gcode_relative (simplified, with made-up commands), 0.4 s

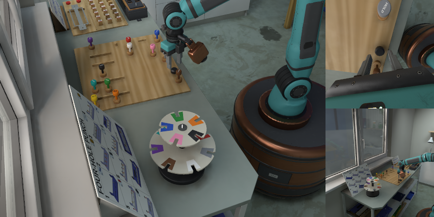R 611 -134 60, 0 0 -100, -94 -34 0, 46. Camera 1050 970 956, -23 -67 -70, -94 35 -2

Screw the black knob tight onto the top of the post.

G91 G1 X-0.4 Y-0.4 Z-28.1 A0.0 B0.0 C-0.8 S45.7
